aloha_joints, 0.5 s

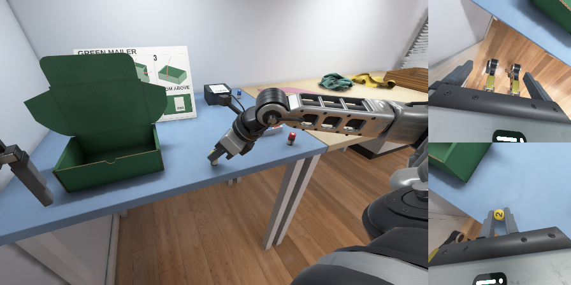R joints 46 86 -46 131 -104 56 20, 420 -278 43, 54 27 -79, 45 -89 0, 21. L joints 156 13 -146 107 153 -61 42, 388 112 142, 0 0 -100, 0 -100 0, 110. Torso joints 300. Base. Head -36 35. Camera 111 -52 351, 66 -48 -57, -59 -81 0
[2.715, 0.231, -2.554, 1.869, 2.666, -1.069, 0.727, 1.00, 0.805, 1.503, -0.801, 2.281, -1.813, 0.984, 0.352, 0.19, 0.300, 0.000, 0.000, 0.000, -0.627, 0.610]

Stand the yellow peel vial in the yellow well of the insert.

[2.714, 0.231, -2.554, 1.869, 2.666, -1.069, 0.727, 1.00, 0.875, 1.587, -0.709, 2.145, -1.700, 1.089, 0.380, 0.12, 0.300, 0.000, 0.000, 0.000, -0.626, 0.610]
